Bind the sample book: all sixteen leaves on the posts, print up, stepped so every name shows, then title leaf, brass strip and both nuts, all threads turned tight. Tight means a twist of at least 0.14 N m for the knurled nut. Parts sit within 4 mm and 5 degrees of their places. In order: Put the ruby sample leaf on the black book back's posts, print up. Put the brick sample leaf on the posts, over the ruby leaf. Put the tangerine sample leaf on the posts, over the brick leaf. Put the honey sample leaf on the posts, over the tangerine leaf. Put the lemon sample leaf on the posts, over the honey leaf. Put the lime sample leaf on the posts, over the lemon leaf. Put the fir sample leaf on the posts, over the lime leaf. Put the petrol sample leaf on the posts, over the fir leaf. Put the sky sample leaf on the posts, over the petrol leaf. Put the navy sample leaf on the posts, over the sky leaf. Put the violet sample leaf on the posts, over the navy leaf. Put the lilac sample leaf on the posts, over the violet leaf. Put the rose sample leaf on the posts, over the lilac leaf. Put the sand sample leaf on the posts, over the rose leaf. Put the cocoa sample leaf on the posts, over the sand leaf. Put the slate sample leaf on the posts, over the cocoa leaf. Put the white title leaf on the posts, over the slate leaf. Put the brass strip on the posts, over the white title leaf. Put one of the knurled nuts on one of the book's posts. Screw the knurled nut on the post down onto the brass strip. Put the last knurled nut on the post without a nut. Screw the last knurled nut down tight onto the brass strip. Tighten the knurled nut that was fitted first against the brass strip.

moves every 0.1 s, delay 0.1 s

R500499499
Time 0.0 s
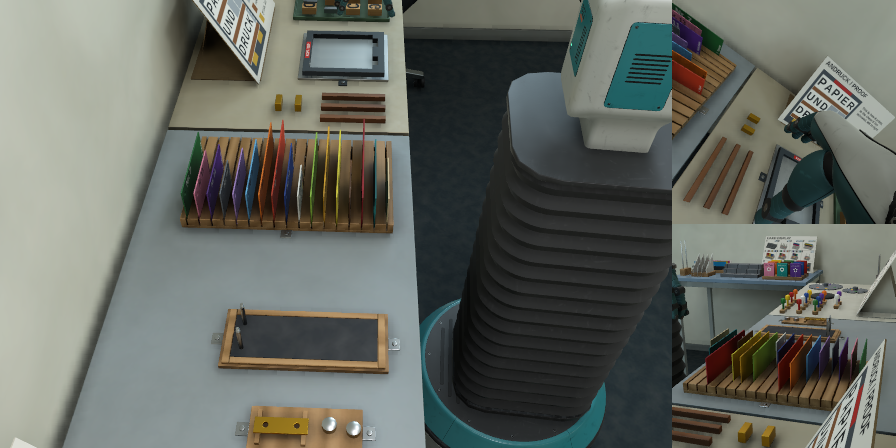C547 R518696596500600500401500513096t515488623i521606624m504606625r487607622l472604602e615617614

hold
Ri501500500r500489501l500498501
Ri502500500m501500500r500458494l502476507
Ri502500500m502500500r502437467l506446496
R500498498m502500500r503451448l507440468
Rl505463455
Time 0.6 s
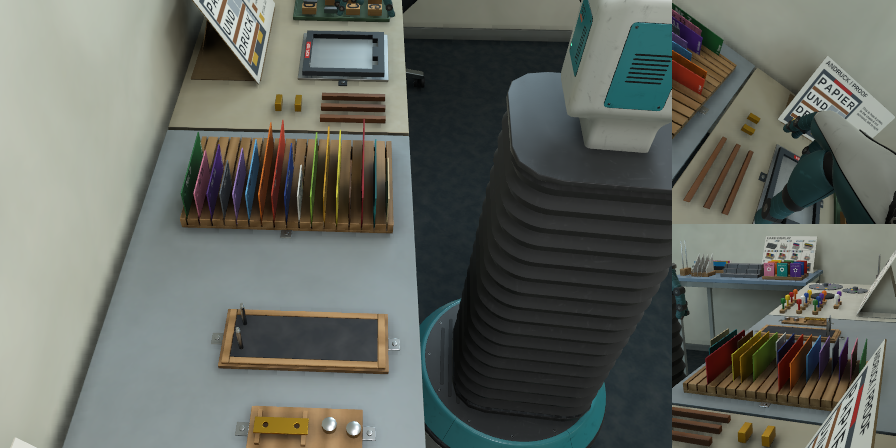C547 R518697596500600500401500513096t515488623i523605624m505606625r489549601l476561605e615617614

Rl501490466
Rl500500486
Rr500500495l500501494
R500496499
R500489499e501492500
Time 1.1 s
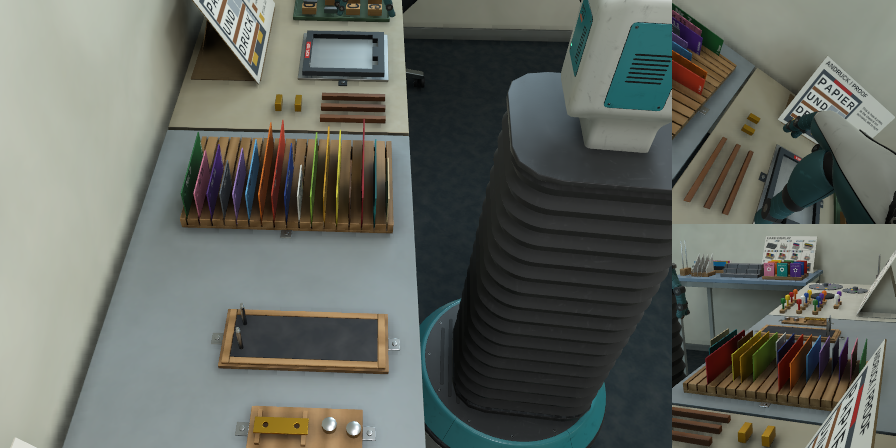C547 R518696596500600500401500513096t515488623i523606624m506606625r490540568l478539561e615617614

R500483498e500483500
R500480498e499479500
R500488499e500488500
R500496499e500497501
hold
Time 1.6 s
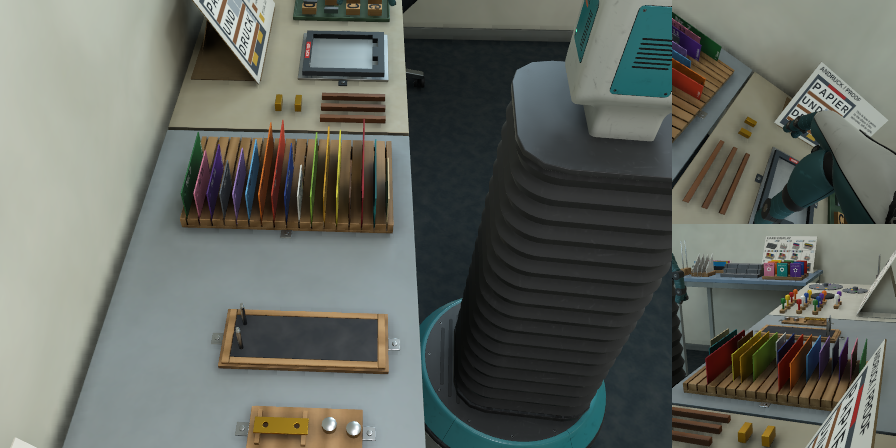C547 R518689596500600500401500513096t515488623i523606624m506606625r490540566l479539560e615610614

hold
hold
hold
hold
B497504507
B492513520
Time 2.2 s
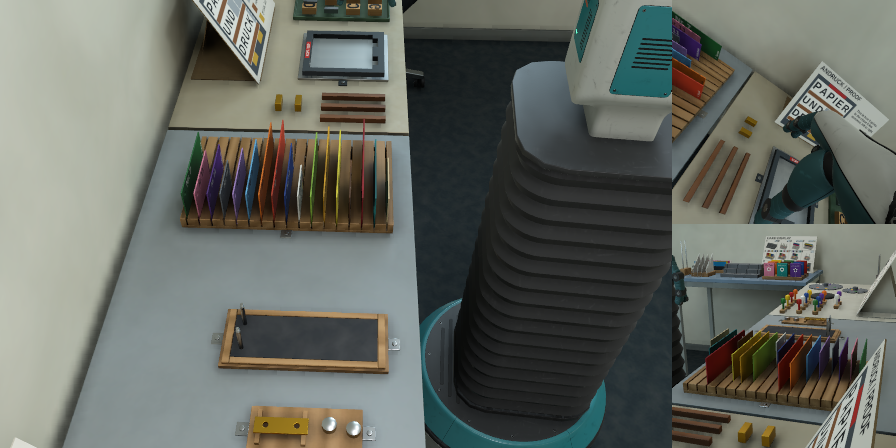C547 R518690596500600500401500513096t515488623i523606624m506606625r490540566l479539560e615610614

B485522535
B479530548
B474537559
B471541565
B468542569
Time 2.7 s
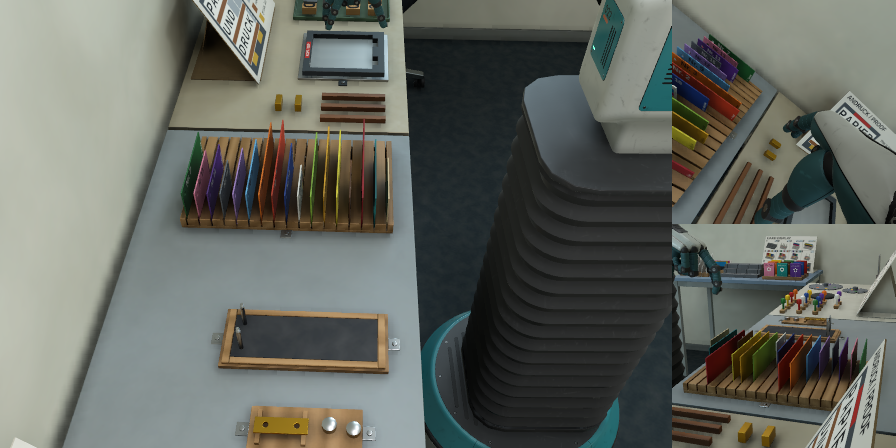C547 R511690567500600500400500499096t515488623i523606624m506606625r490540566l479539560e604609599

B469541568
B471539564
B475534556
B481527544
B487519531
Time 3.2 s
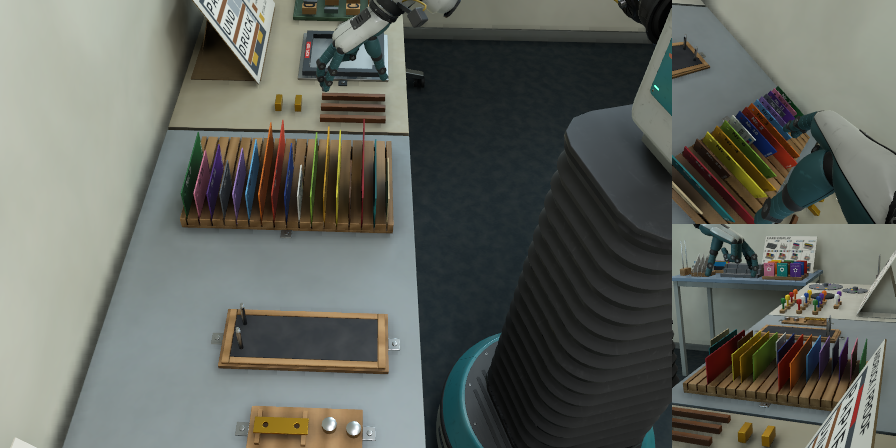C547 R510690517500600500403500475096t515488623i523606624m506606625r490540566l479539560e593610570

B494510516
hold
hold
hold
hold
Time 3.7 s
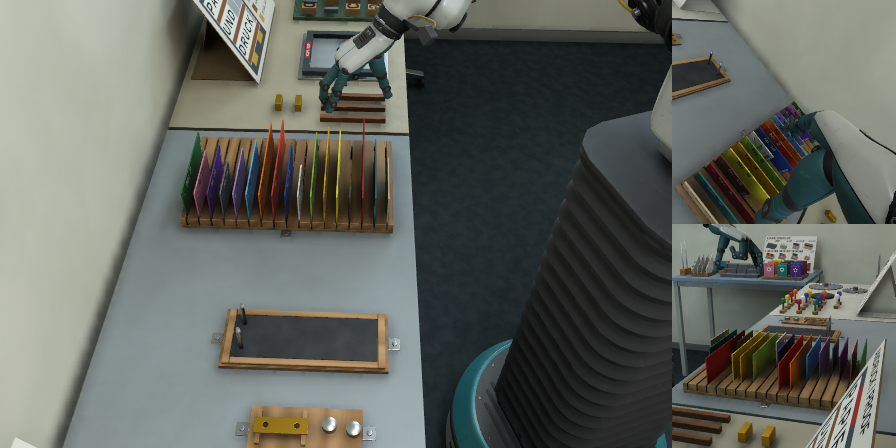C547 R511690505500600500405500469096t515488623i523606624m506606625r490540566l479539560e591610562

hold
hold
hold
hold
hold
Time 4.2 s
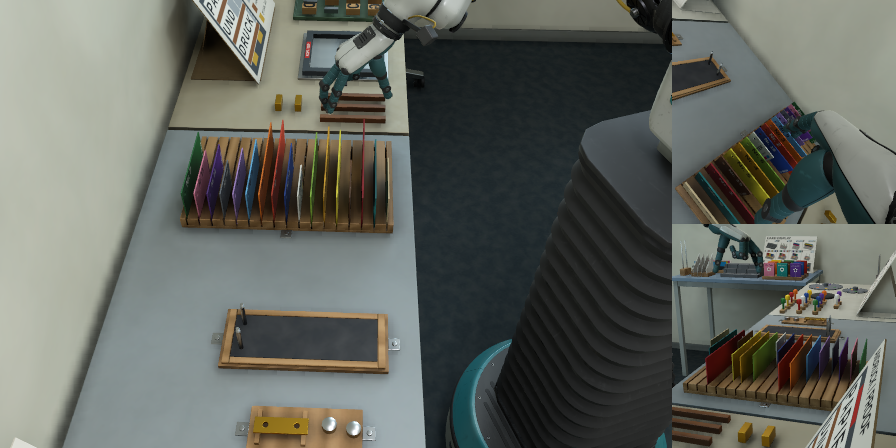C547 R511690505500600500405500469096t515488623i523606624m506606625r490540566l479539560e590610562

hold
R500499500500501501500
R498499503499502501500
R496500508498503502500
R495502512497504502500
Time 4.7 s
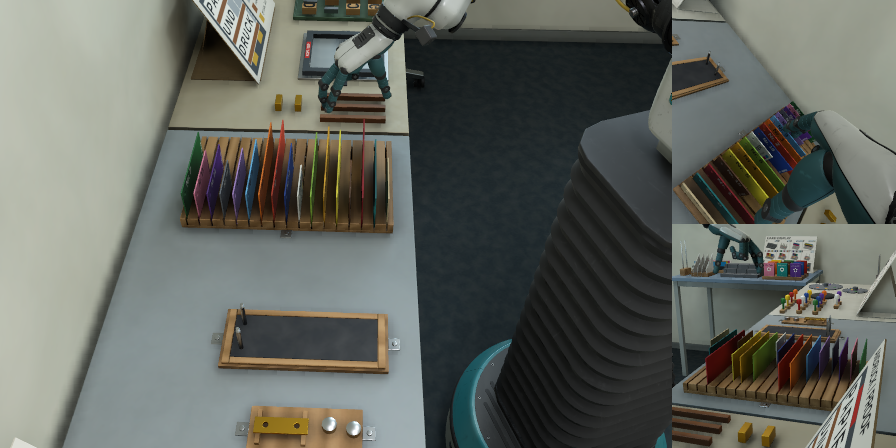C547 R510690506499600499404499471096t515488623i523606624m506606625r490540566l479539560e591611563

R494504514496505502500
R494506516495506503500
R494509517495507503500
R495512517495508502500
R496515516495508502500
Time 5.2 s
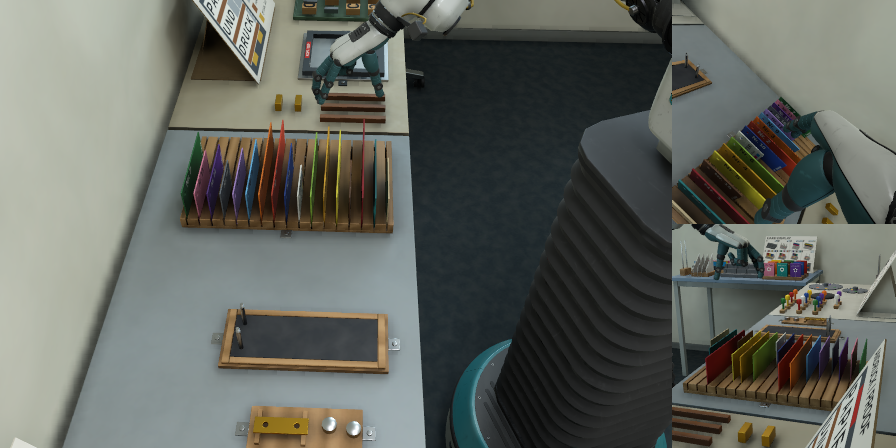C547 R507693514495600492402493480096t515488623i523606624m506606625r490540566l479539560e598627569

R497517514494508501500e517550503
R498520512494508500500e515549499
R500521508495507500500e513545495
R501522505495507500500e511544493
R501521502495506499500
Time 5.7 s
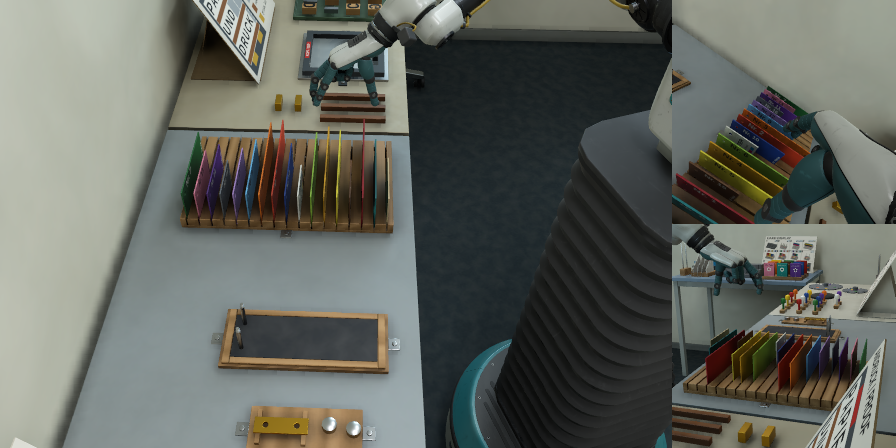C547 R506703521492598482401491495096t515488623i523606624m506606625r490540566l479539560e605651569

R501520500495505499500
R502517498496504499500
R502513497497503499500
R501510497498502499500
R501505498
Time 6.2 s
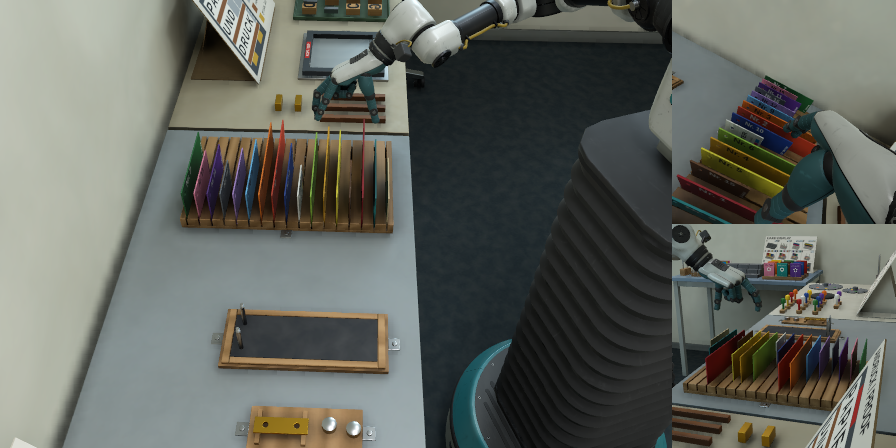C547 R506713521492597475400493504096t515488623i523606624m506606625r490540566l479539560e609667564

R501501498
hold
hold
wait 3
R500497498
hold
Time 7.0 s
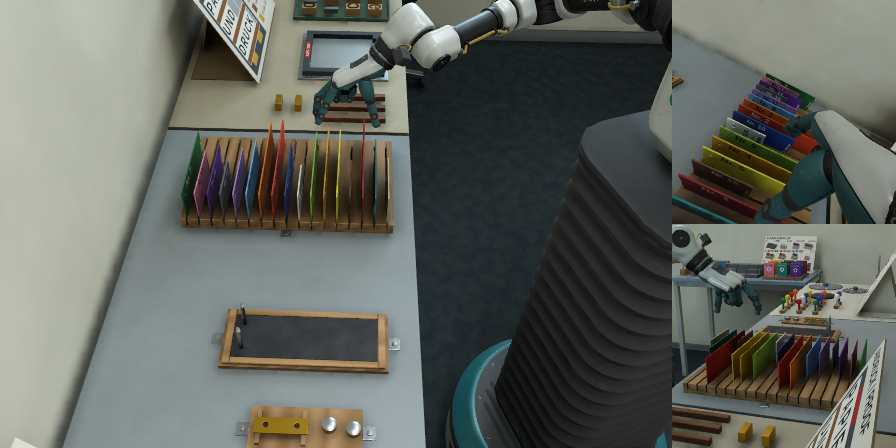C547 R506715521492596475400493505096t515488623i523606624m506606625r490540566l479539560e610670563

hold
hold
R501499498t500510501i500486501m500489500
R501500498t500512501i500485501m500488500
R502502498t500514501i500488500m500488500
R502503499t500512500i501489500m500488500
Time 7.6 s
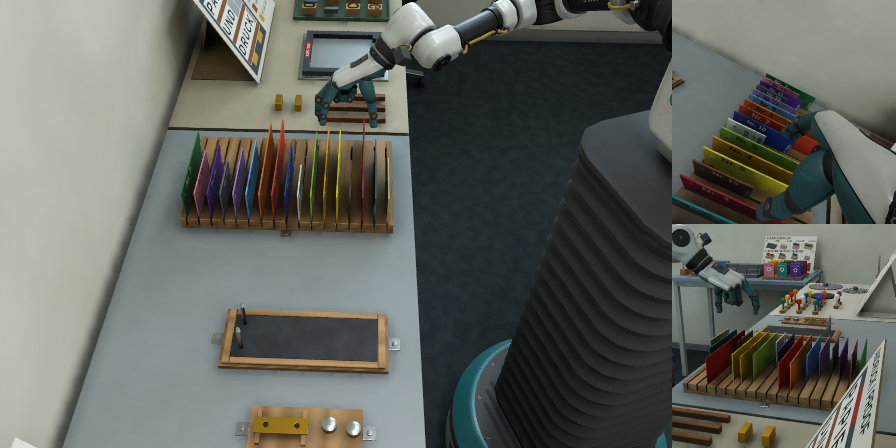C547 R507714520492596475400493505084t515496624i523593626m506597625r490540566l479539560e610670563

R503504499t500512500i501488500m500488500
R503505499t500512500i500488500m500488500
R504506499t500511500i500488500m500488500
R504507498t500510500i500488500m500488500
R505508498t500509500i500488500m500488500
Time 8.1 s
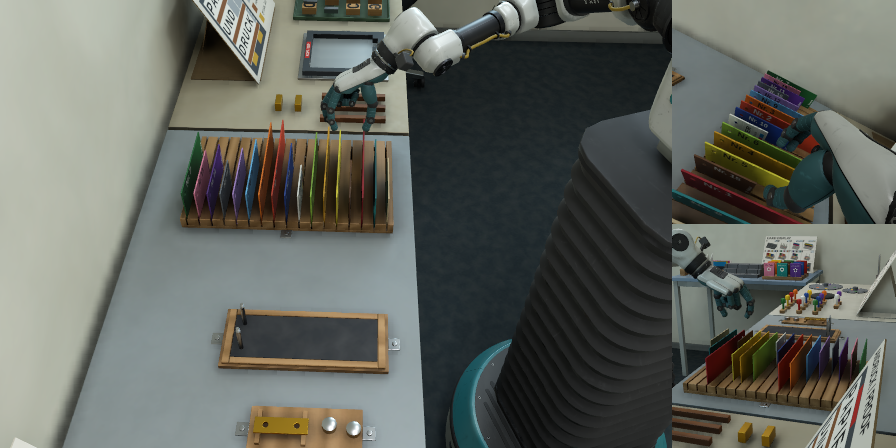C547 R508717520492596475400493505047t515515625i524576626m506579625r490540566l479539560e611672563

R505508498t500510500i500487500m500488500
R505509499t500510500i500494500m500488500
R505509499t500511500i500495500m500494500
R505510498t500501499m500499499
R505509498t501510497i499493498m500494498r500500498l500500499
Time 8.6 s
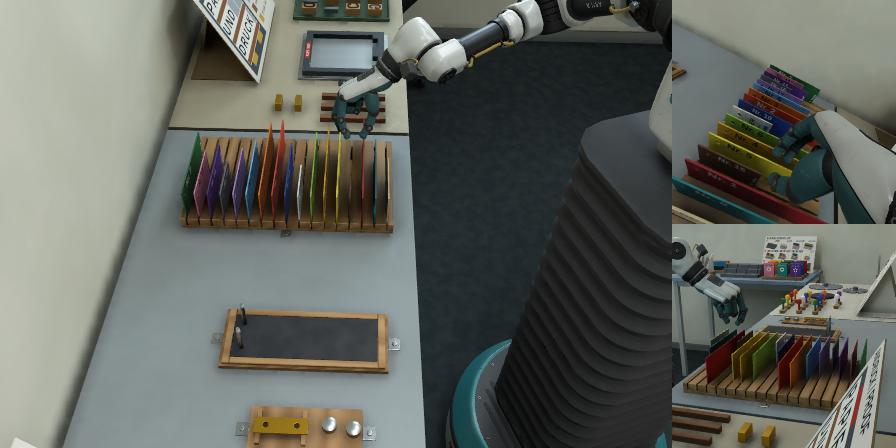C547 R510722520492596475400493505016t515530625i524561626m506561626r490540566l479539560e614675561

R505509498t500503500i500499500m500498500r500501500
R505509499t501511497i499495498m500496498r500500499
R505509499t502519493i498491497m500492496r500500497l501500497
R505509499t499498501i500503500m500501501r500500501l501500501
R505508498i501506502
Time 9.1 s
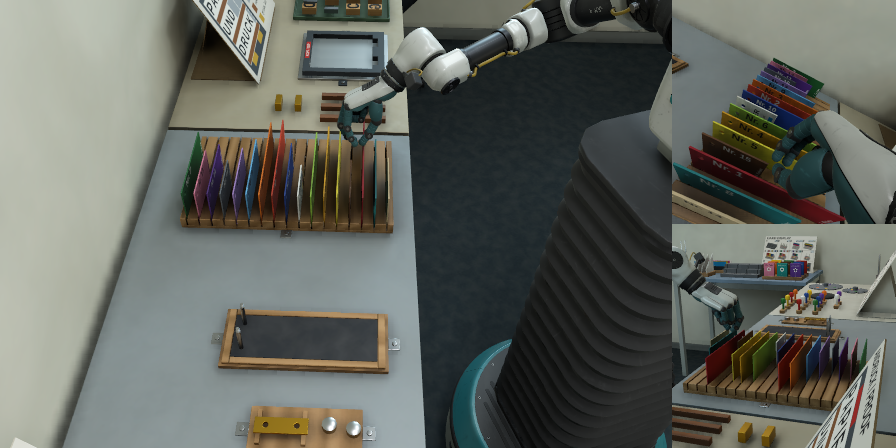C547 R513728520492596475400493505000t516543621i523553624m506555623r490540564l479539558e617678560

R505508498r500500502l500500502
R504506498
R503505499m500501500
R503504499
R503504499
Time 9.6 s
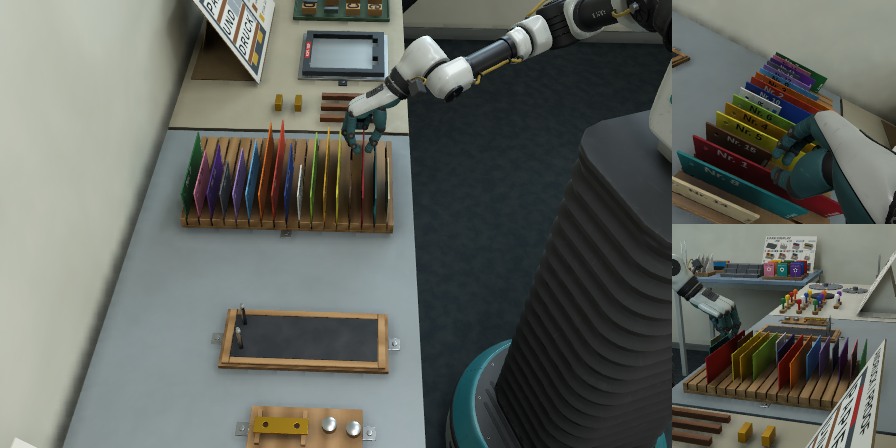C547 R515732519492596475400493505009t515535624i524559626m506559625r490540566l479539560e619681558

R502503499
hold
hold
hold
R500503499
R500507498
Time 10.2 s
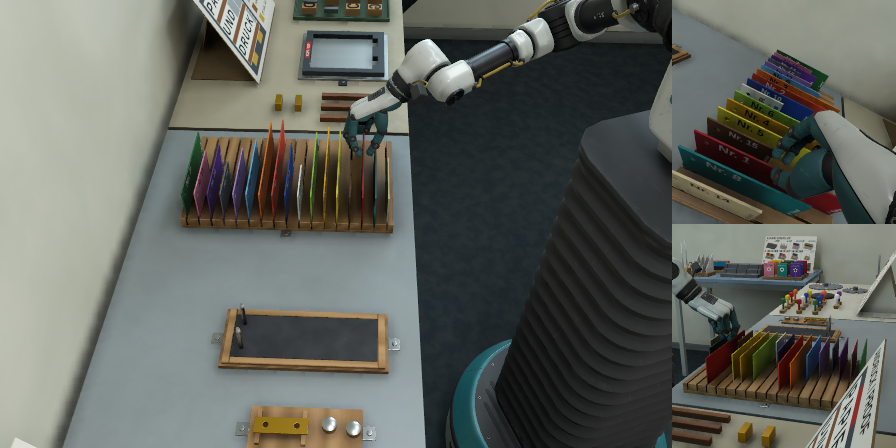C547 R516734519492596475400493505009t515535624i524559626m506559625r490540566l479539560e620682557

R500510498
R500510499
R500508499
R500506499
R500503499
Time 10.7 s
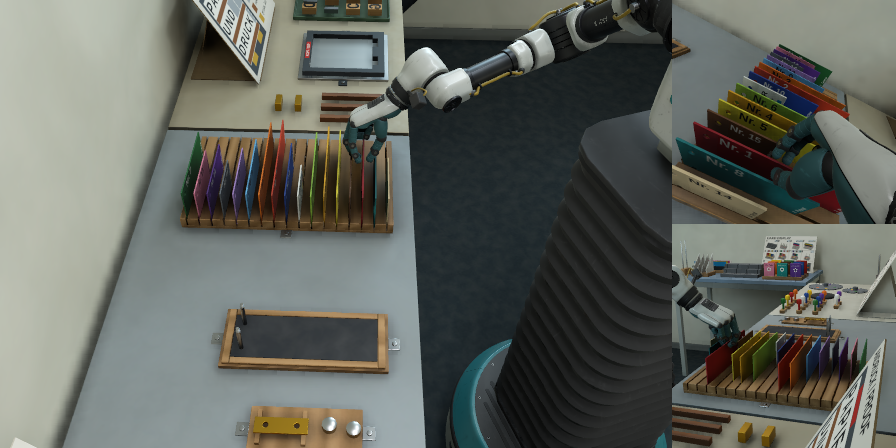C547 R516739519492596475400493505009t515535624i524559626m506559625r490540566l479539560e621687553

hold
hold
Rt500505500i500494500m500495500
hold
Ri500493499m500495500
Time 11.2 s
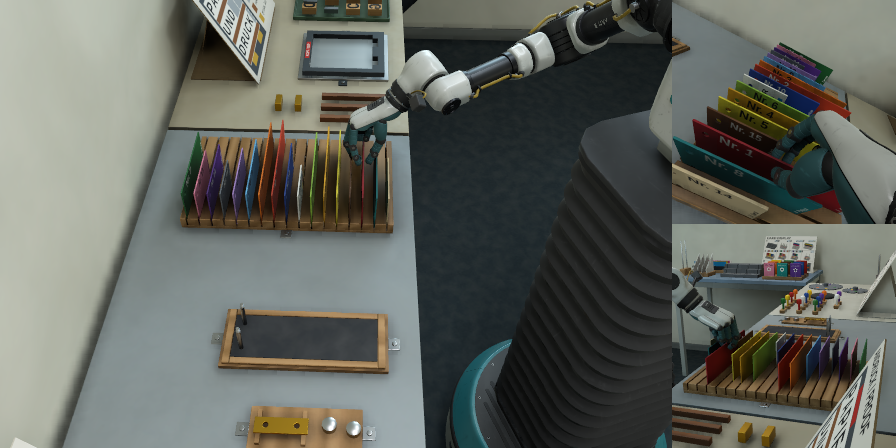C547 R516740519492596475400493505004t515537624i524556626m506557625r490540566l479539560e622688553

Rt500503500i500495499m500495500
Rt501507498i499496499m500498499r500500499l500500499
Rt502515494i498494497m500495496r500500497l500500497
R500498499t503521491i497491496m499493495l501500497
R500489499t502519492i497490496r500500497
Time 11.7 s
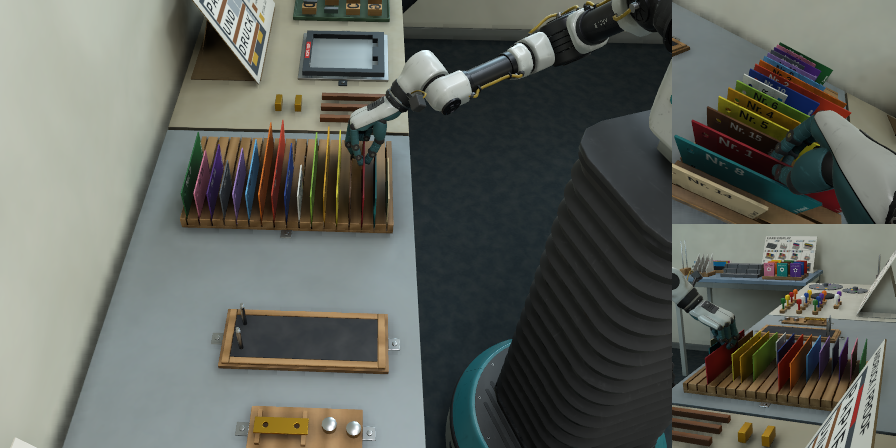C547 R516740519492596475400493505000t515540624i524553626m506554625r490540564l479539558e622688553

R500478498500500499500i497489496m499491496r500500497l501501497
R500468493
R499461485499500498500r500500497l500500498
R499460469499500497500r500500497l500500498
R497463455500501497500
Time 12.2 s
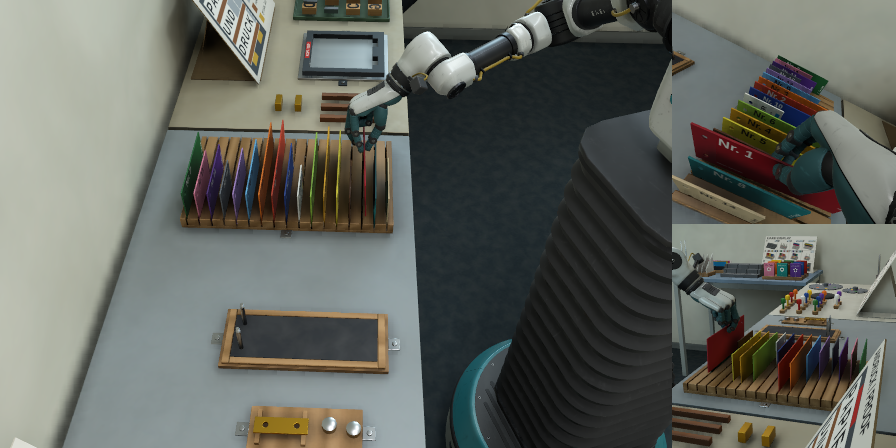C547 R516726516494596474400495505000t514541624i523553626m506553625r491540560l479540554e618680559

R495470449500504494500
R493477449500506489500r499501498l500501498
R489484453498510483500
R483491458497515477500
R478496460496519473500r500502499l500501499
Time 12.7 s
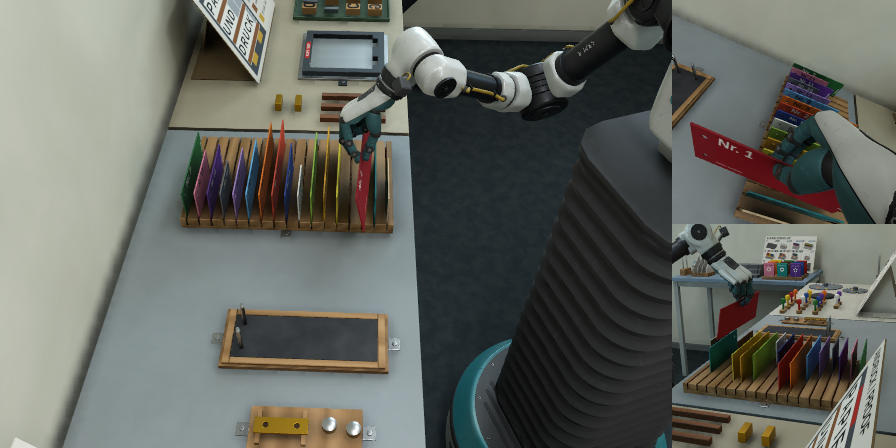C547 R512714492509595471402514517000t514540624i523553626m506553625r490541557l479541551e604702526

R475499459494521472500
R473502457491522473500
R474506456490523475500
R475509455488524476500
R477511455487525477500
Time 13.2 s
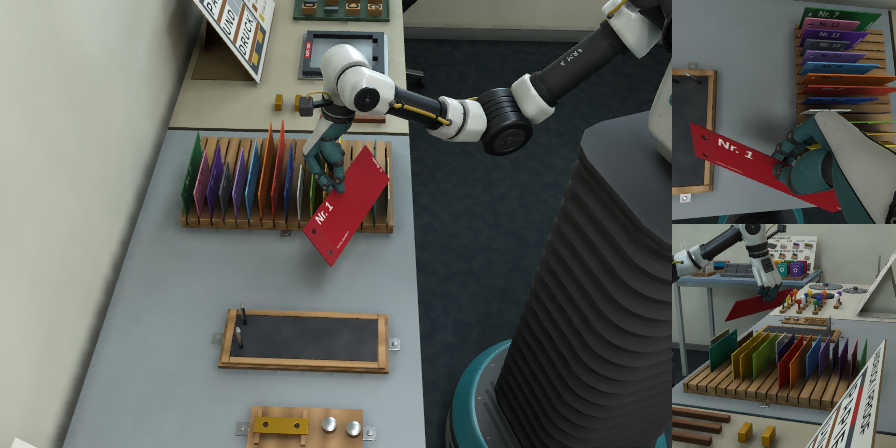C547 R499715469536578448433560543000t514541624i523553626m506553625r490542556l478542551e577693491

R479513456485526479500
R483516457484528481500
R486519459483528484500
R489521460481529487500
R492522464481530489500
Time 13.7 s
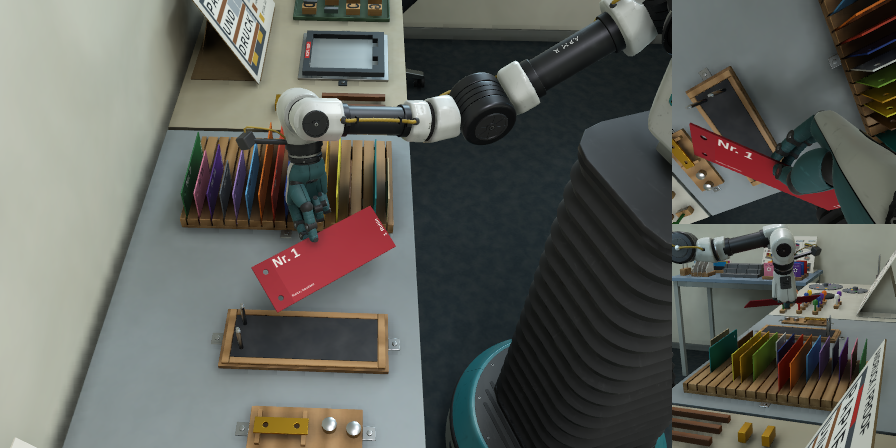C547 R489723445526545415481589541000t514541624i523553626m506554625r490542556l478542551e564678481

R496524469481530491500
R499523474483528494500
R502521480485525496500
R503517485487522498500
R503514491490518500500
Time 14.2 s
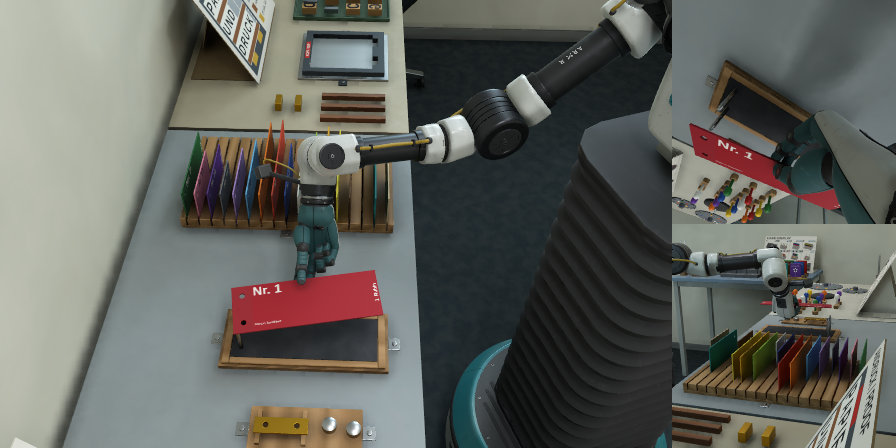C547 R485733430484516402507599515000t514541624i523553626m506554625r490542556l478542551e571686481

R503509495493512501500
R502503498497506501500
R501500499499502500500
hold
hold
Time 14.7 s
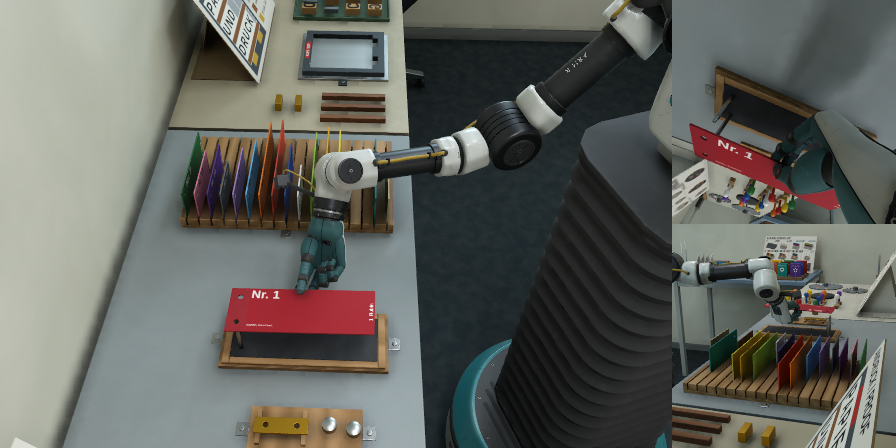C547 R485737429470508405509599505000t514541624i523553626m506554625r490542556l478542551e578693482

hold
hold
R502498500
R503498500
hold
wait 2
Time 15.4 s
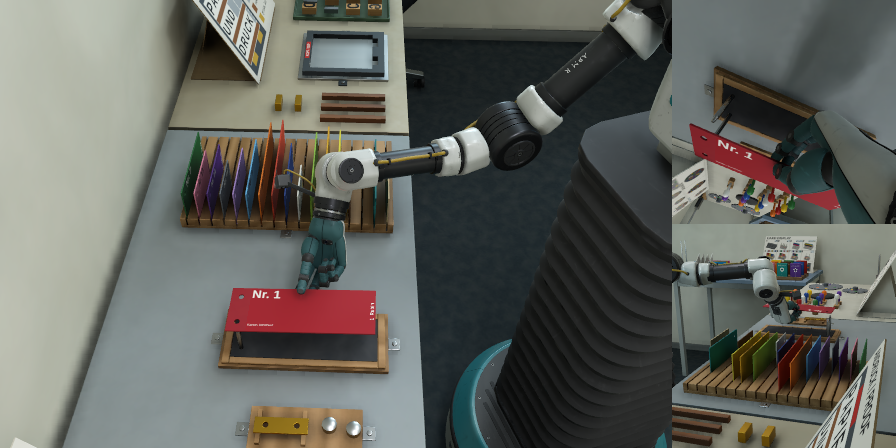C547 R485737429470508405509599505000t514541624i523553626m506554625r490542556l478542551e579693482

R500503502499499499500
R498507504
R498507504499499499500
R500505501
R502504500
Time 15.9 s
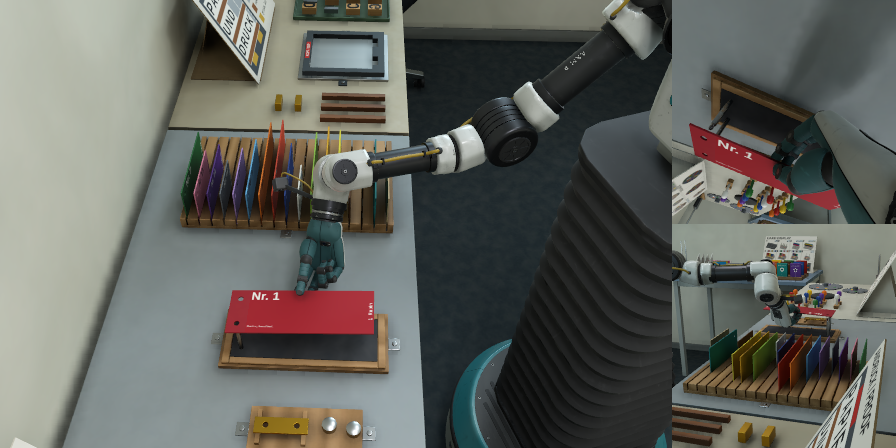C547 R484739430471507404510599504000t514541624i523553626m506554625r490542556l478542551e576691483

R502505499
R502505499
R501504499
R501504500
R501503500
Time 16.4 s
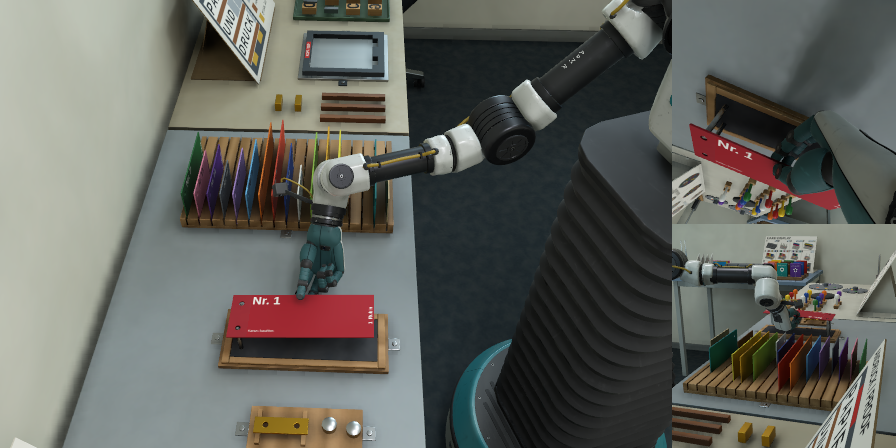C547 R485743430472507404510599504000t514541624i523553626m506554625r490542556l478542551e575690482

hold
hold
hold
R502503499t501514495i499491497m500493496r500501500
R502507499t501512496i499493497m500494497
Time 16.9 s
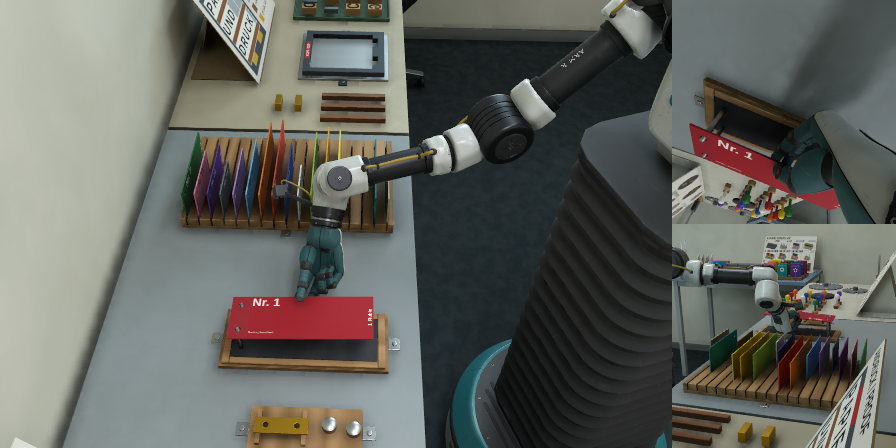C547 R484744430472507404510599504000t514541624i523553626m506554625r490542556l478542551e574690482

R501508499t501511496
R501508500501500499500t501510497i499495498
R501507500504501498500t501509497i499496499m499494497
R501507499507501498500m499495497
R501504498509500498500t501509497
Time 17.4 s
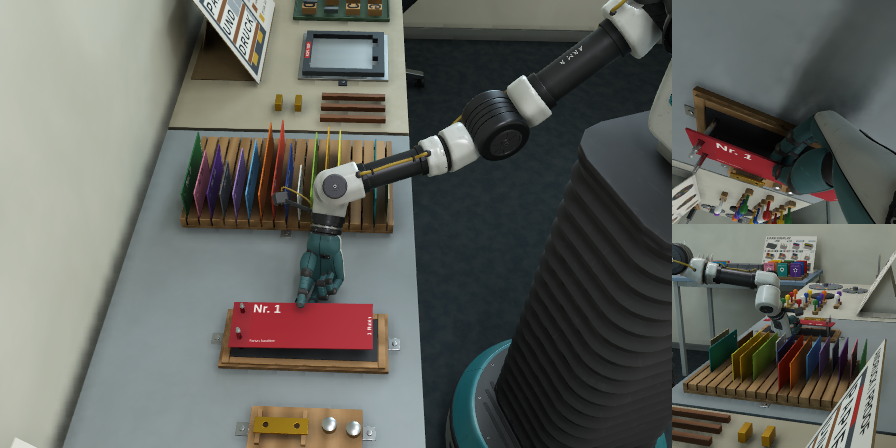C547 R484750430471511405512599507000t514539624i524552626m506554625r490543556l478542551e571686481

R501501498510500498500i499496498m500495498
R502499499507500499500t501508497m500495498
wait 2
Ri499497499
hold
Rt501504499i499498500m500497499
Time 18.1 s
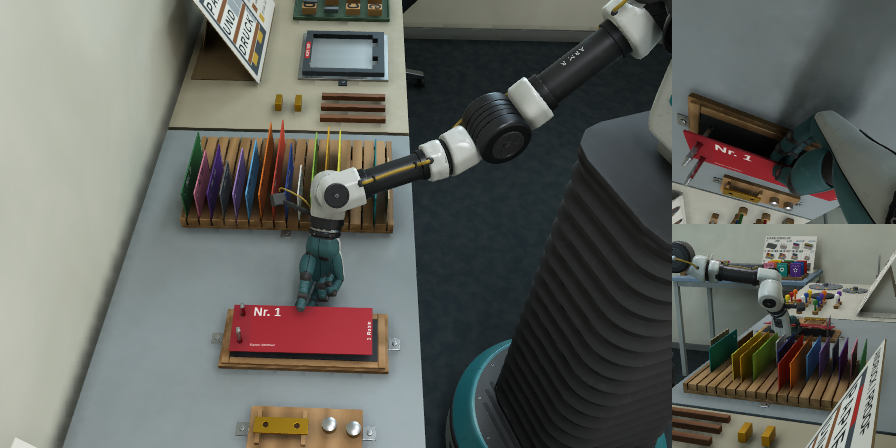C547 R484751430472521407514597518000t514539624i524553625m506554625r490543556l478542551e571685477

R501496499t500499500i500499500m500499500
R501496500505500499500t500498500i500502500m500502500
R502495501513500499500t500496500i501506500m500504500
R502495501520500499500i500504500
R502496502525500499500t500499500
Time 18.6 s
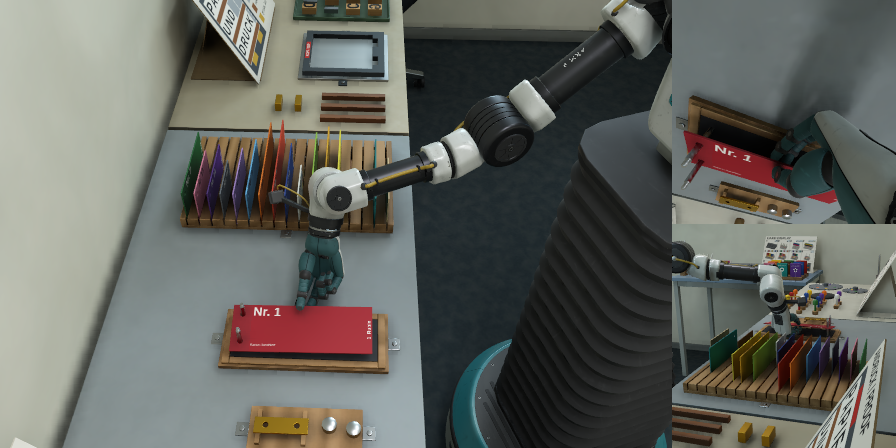C547 R484751431472533410515594529006t514536624i524556626m507558626r490543556l478542551e572685476

R501495502526500500500
R501495502526500500500m500500499
R501499502520500499500
R501504501
R502506499503501500500i500502500r500499501l500500501
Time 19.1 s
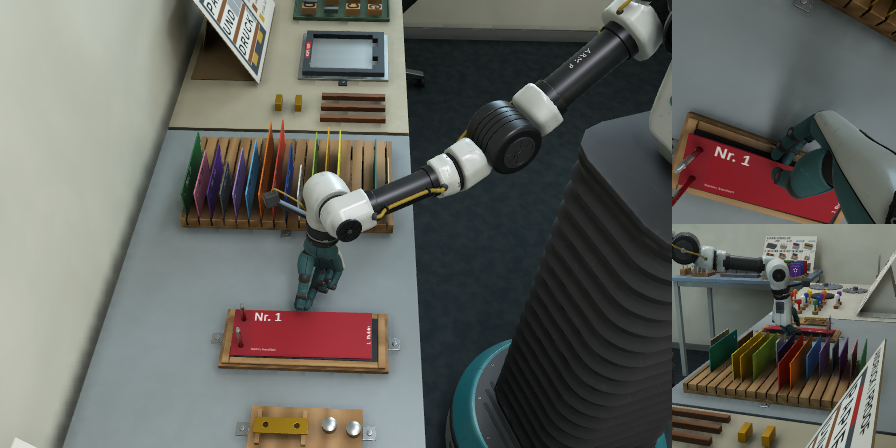C547 R484752433473565429517576563007t514536624i524557626m507559625r490543556l478542551e571680465

R502503496t500499500r500498503l500499503
R501500495t501499500r500497504l501497504
R501499496r500499506l500499504
R502494502502497500500r500499504l500499502
R501484509505493500500l500500502
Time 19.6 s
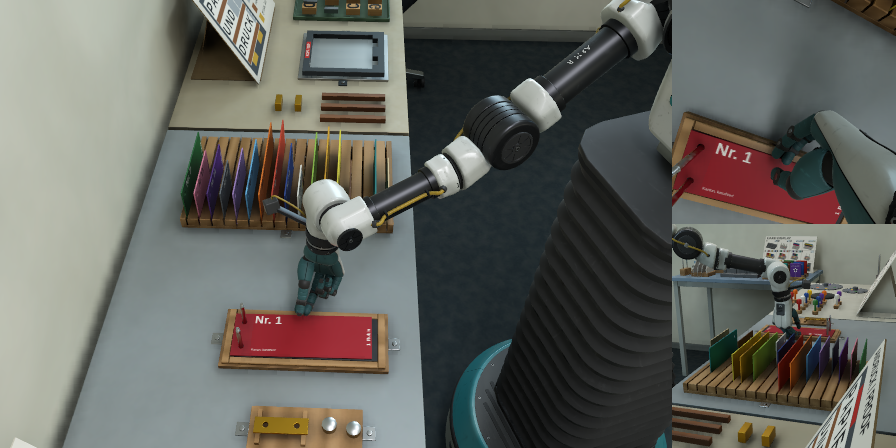C547 R484754431473566430517575564009t515535624i524559626m507559625r490540562l478540555e569676463

R501476520508488499500r500500502
R501472529510485499500r500500502l501500502
R501469540512482500500r500500502
R501467548514480501500r500500502l500500502
R501466556515478501500l500500502
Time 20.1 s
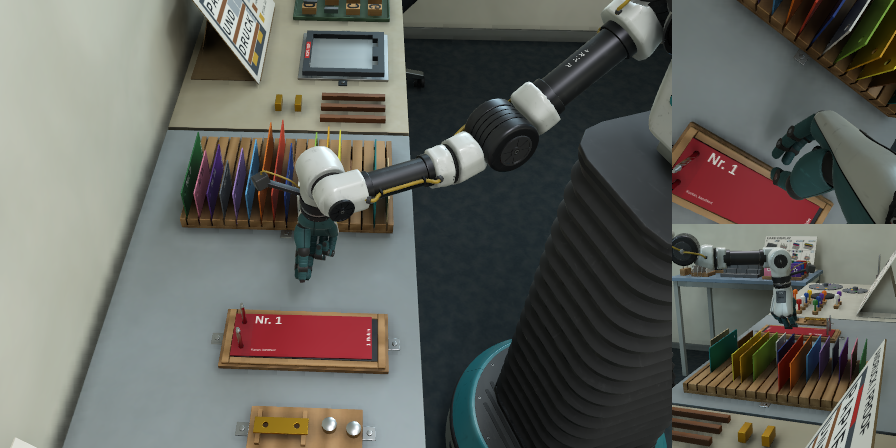C547 R485742446490577438499563578009t515535624i524559626m507559625r490540565l479539558e571680467

R501468559515478502500
R501470562514478503500
R503474563514479504500
R503476564513479505500
R503480564513479506500
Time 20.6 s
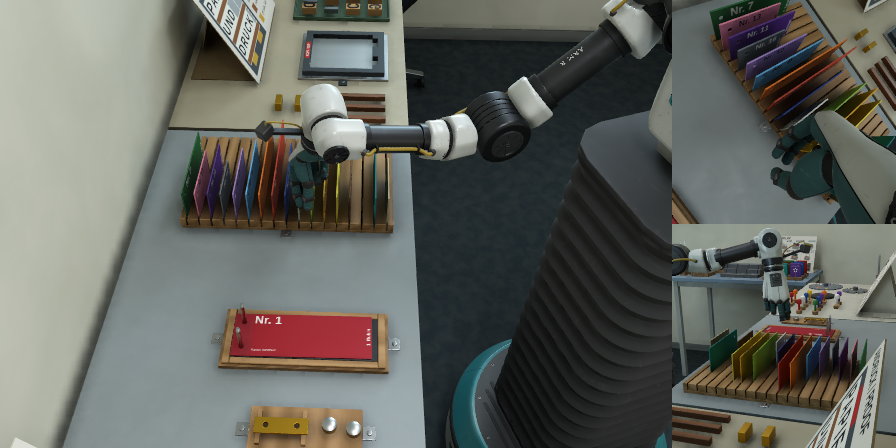C547 R486727479506591459465540585009t515535624i524559626m507559625r490540566l479539559e572687480

R503483565513479508500
R503487566512478509500
R504491567512477510500
R504495568512476511500
R505501566511475513500
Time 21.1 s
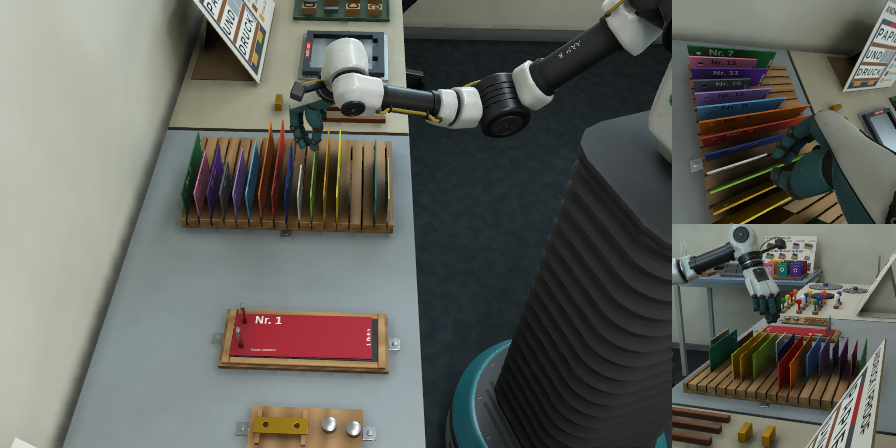C547 R487722514503598482430515570009t515535624i524559626m507559625r490540566l479539559e579694505

R505505565511474514500
R505510555509475515500
R505512542507477514500
R505513530504480512500
R503511519502485510500
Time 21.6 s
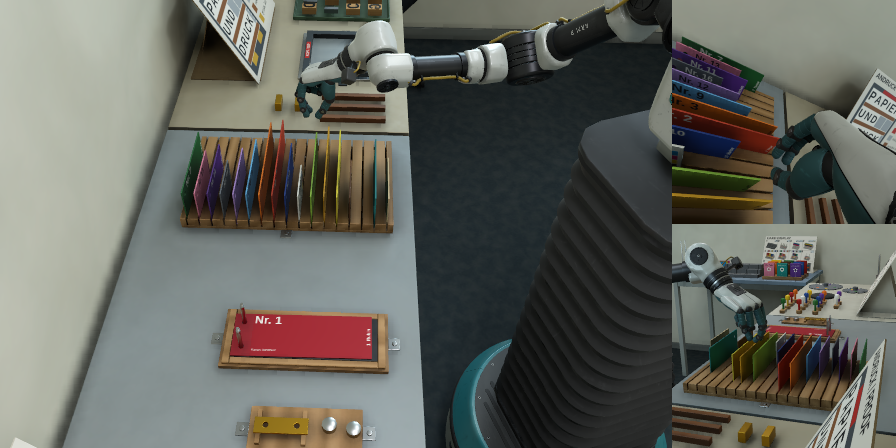C547 R489726543484599497406486532009t515535624i524559626m507559625r490540566l479539559e598691539

R502509511501490507500
R501504504501495504500
hold
hold
hold
hold
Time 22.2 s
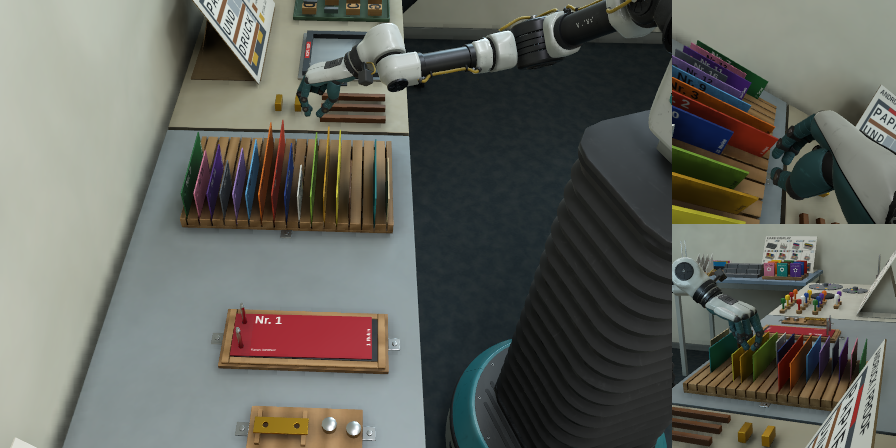C547 R489729548476597496405477520009t515535624i524559626m507559625r490540566l479539559e605687547

hold
R500499499
hold
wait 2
B501500505
B504498519
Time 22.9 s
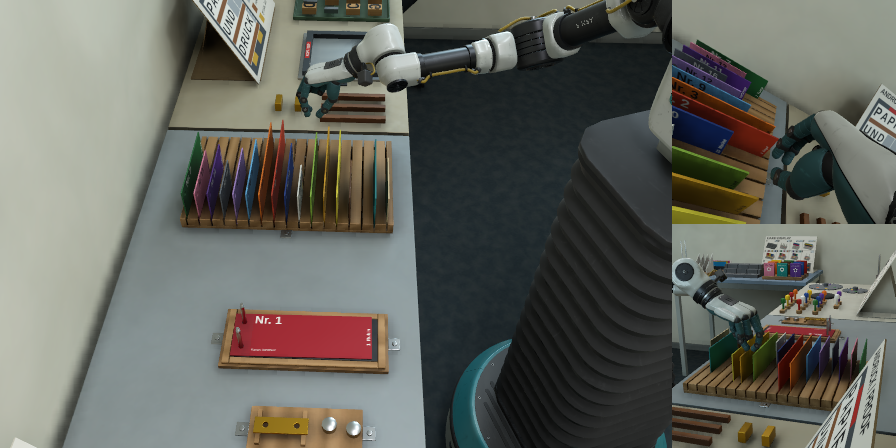C547 R489730548476597496405478520009t515535624i524559626m507559625r490540566l479539559e604688547

B508497537
B510496548
B510496548
B508497537
B505498520
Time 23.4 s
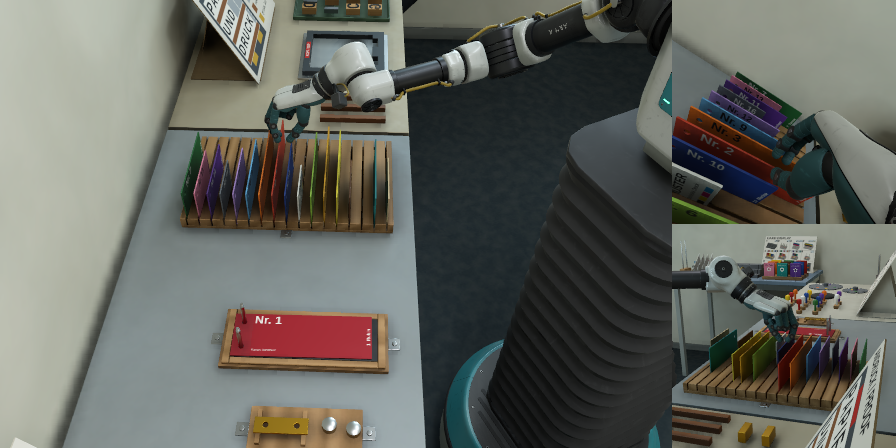C547 R471730524477597492403478506009t515535624i524559626m507559625r490540566l479539559e588688541

hold
hold
hold
hold
hold
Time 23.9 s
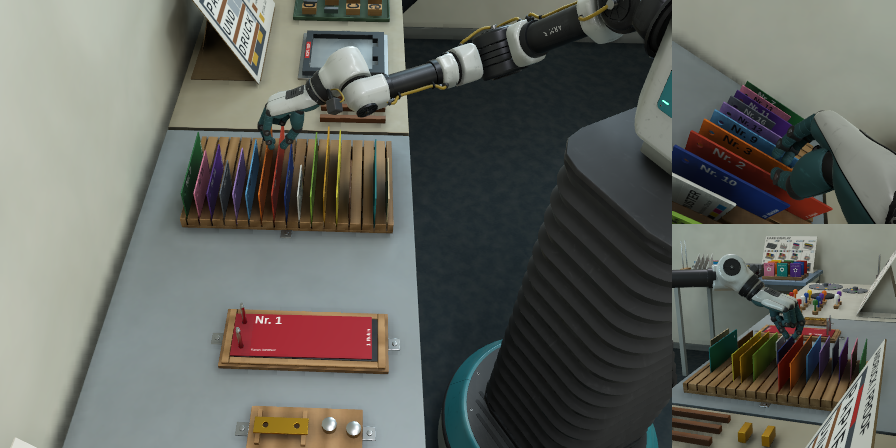C547 R470729520477597492403477504009t515535624i524559626m507559625r490540566l479539559e584687539

hold
hold
hold
hold
R502504500
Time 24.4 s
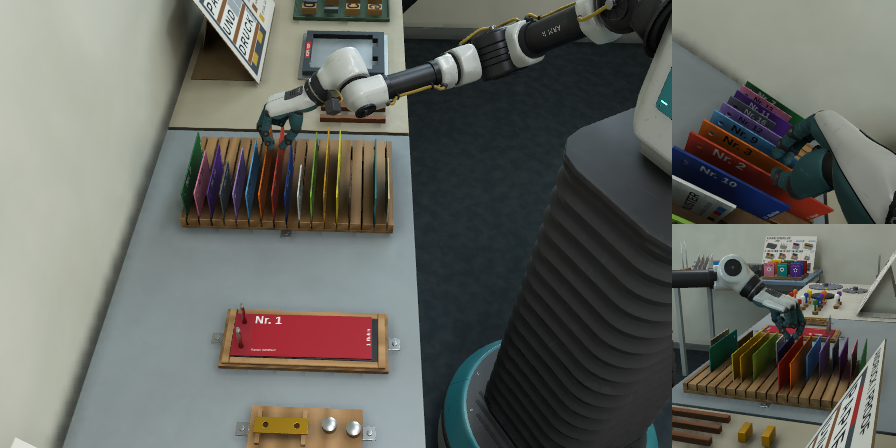C547 R469730520477597492403478504009t515535624i524559626m507559625r490540566l479539559e584688539

R501511500
R501516500
R501516500
R501514499
R501510499
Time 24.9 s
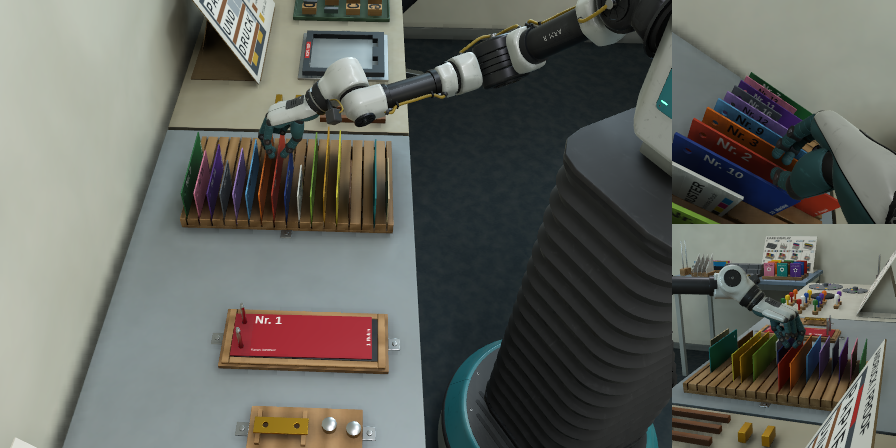C547 R470737521477597492403478504009t515535624i524559626m507559625r490540566l479539559e584690536

R501505499
hold
Rt500498501
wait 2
Rt500504500i500493499m500496500
hold
